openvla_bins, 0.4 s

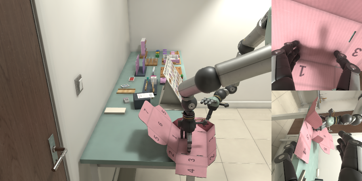R 423 132 1524, -60 45 -66, -13 -87 -48, 118, tips 0 -69 145, 23 68 147, 0 67 147, -23 68 147. L 274 274 1334, 5 91 41, -6 41 -91, 99, tips 0 59 145, 23 -58 147, 0 -58 147, -23 -58 147. Base. Camera 814, -5 -92 -40

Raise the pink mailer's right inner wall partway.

104 85 94 133 103 113 240 128 128 128 128 128 128 128 128 128 128 128 128 128 128 128 128 128 128 195 128 128 129 128 128 128 128 127 128 128 128 127 128 128 128
